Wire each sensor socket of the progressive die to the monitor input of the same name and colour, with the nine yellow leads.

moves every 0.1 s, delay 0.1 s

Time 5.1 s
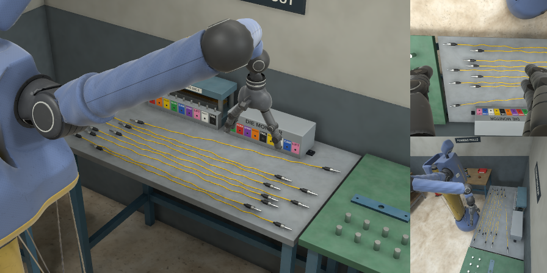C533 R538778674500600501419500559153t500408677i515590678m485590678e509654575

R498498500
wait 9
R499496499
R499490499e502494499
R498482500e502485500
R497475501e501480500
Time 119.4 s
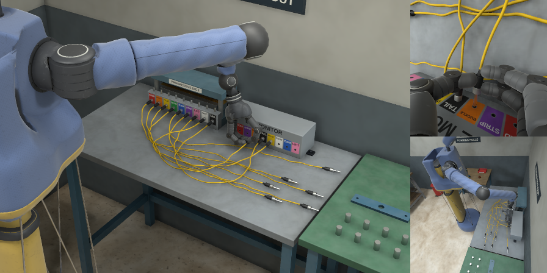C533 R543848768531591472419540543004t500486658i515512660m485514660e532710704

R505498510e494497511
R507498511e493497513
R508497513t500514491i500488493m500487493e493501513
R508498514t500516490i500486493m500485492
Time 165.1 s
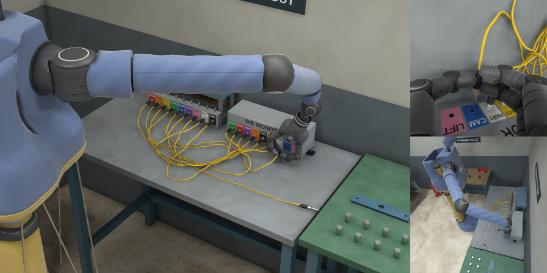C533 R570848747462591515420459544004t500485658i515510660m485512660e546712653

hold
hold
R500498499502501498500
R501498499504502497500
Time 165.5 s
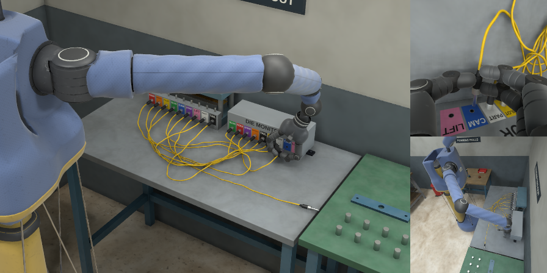C533 R570848747462591516420459544004t500485658i515510660m485512660e546712653

R501497499
R501497502
R502498506
R503499507
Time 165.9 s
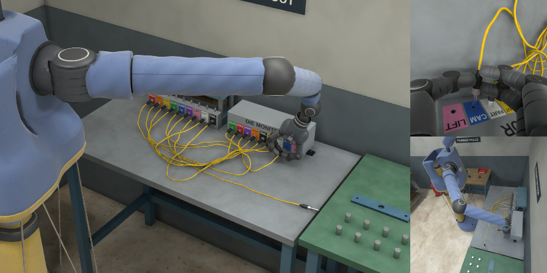C533 R571848748464591519420460544004t500485658i515510660m485512660e547713649

R504498509
R506498510
R507498511
R508497513
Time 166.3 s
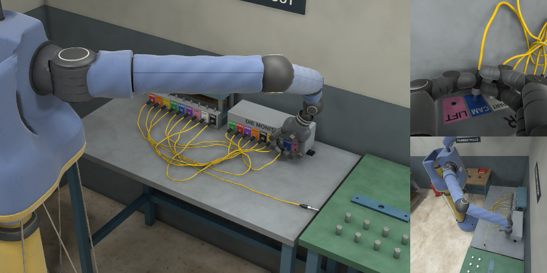C533 R574848752464591519420459544004t500485658i515510660m485512660e546713654

R508497515
R509497516t500519488m500483490
R507497511
R506497510
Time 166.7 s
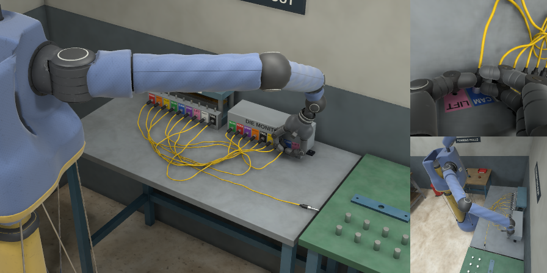C533 R576848755465592519420460544004t500486658i515511660m485513661e545715660

hold
hold
R504497507t500516490i500486492m500484491
R501497504t500504496i500497496m500495495
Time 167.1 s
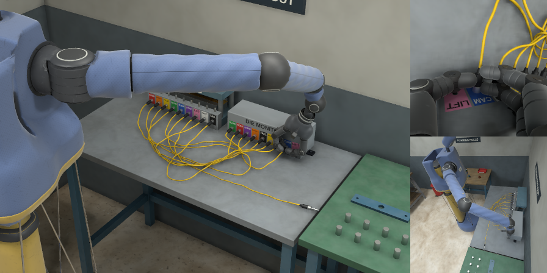C533 R576848755465592519420460544004t500486658i515511660m485513661e545715660

R500497503t500492500i500511500m500508499
R499497502t500487502i500515501m500513499
R498496501t500486503i500516502m500514500
R497494500t500492501i500508501m500513501
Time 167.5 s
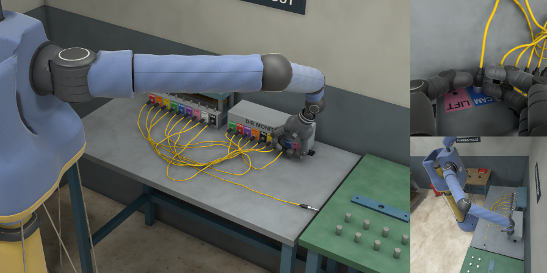C533 R576849755465591520420459543022t500476659i515522660m485520659e546715658

R499490498t500498499i500502500m500510501
R501487495
R500487494499501500500
R497489491499502500500m500498500
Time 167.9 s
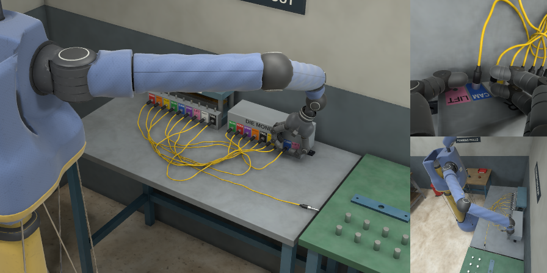C533 R577845754465592519420460544035t500472658i515526660m485531660e546713657

R497490481497508500500m500495500e502496483
R500489469495516499500e501496466
R503489455493524497500e502498449
R505491445491530497500e499499443
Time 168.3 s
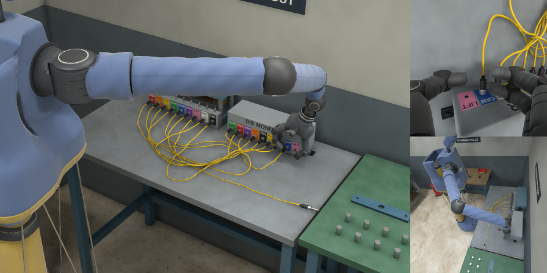C533 R577841744470593520428464560032t500472658i515526660m485527660e547711645

R505496442491533497500e497503443
R506497443490534497500
R506498442490534497500
R506498443490534497500
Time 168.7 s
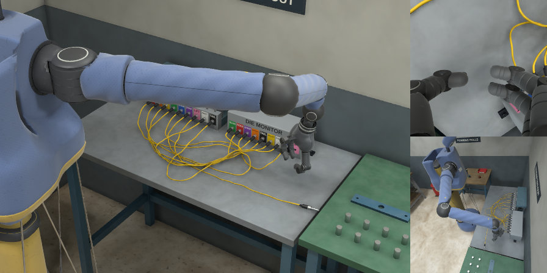C533 R581840715486597518472479594032t500472658i515526660m485526660e544710612

R507498442490534497500
R506500442489533497500
R506506444489532497500
R506514450491530497500
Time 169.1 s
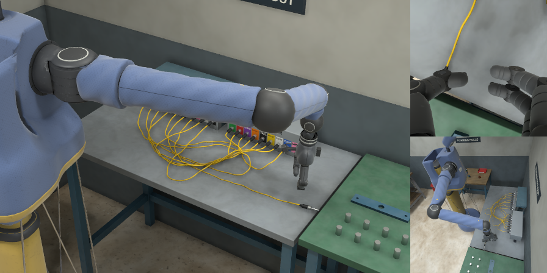C533 R584841693496600509516492598032t500472658i515526660m485526660e540711599

R504520463493523497500
R502521476495514498500
R500515489497506499500
R498508496
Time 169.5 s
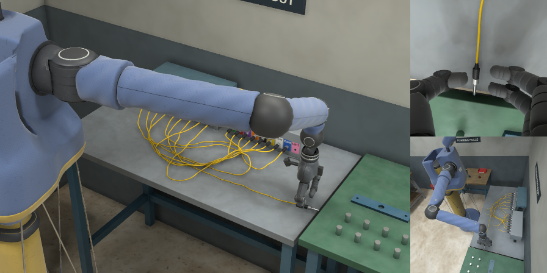C533 R586851678500600500545500589032t500472658i515526660m485526660e538712594

R498502500500500500500
hold
hold
hold
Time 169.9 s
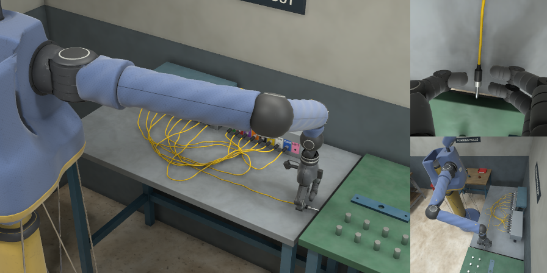C533 R586852678500600500545500589032t500472658i515526660m485526660e539712595

R499498500
hold
R499498501
hold
hold
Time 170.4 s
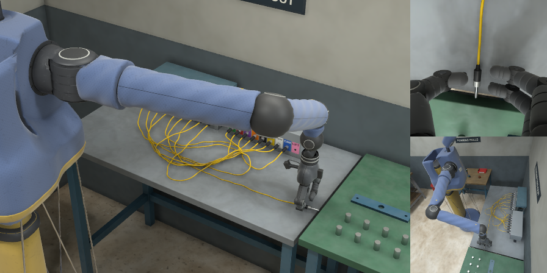C533 R586852678500600500545500589032t500472658i515526660m485526660e539712595

hold
R498502498t500504500i500495500m500495500
R498507498
R498510499i500495500m500495500
R498510499t500503500i500495500m500495500
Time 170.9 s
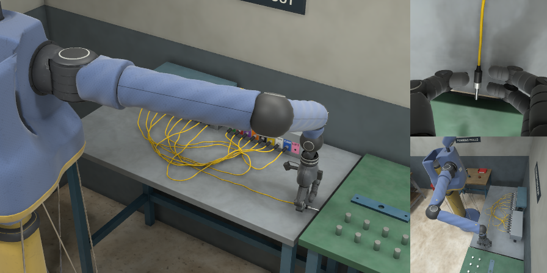C533 R586853678500600500545500589026t500475659i515523660m485523660e539712596

R499506499t500503500i500495500m500495500
R499502499t500503500i500495500m500495500
R498500499t500504500i500495500m500495500
Rt500504500i500495500m500495500
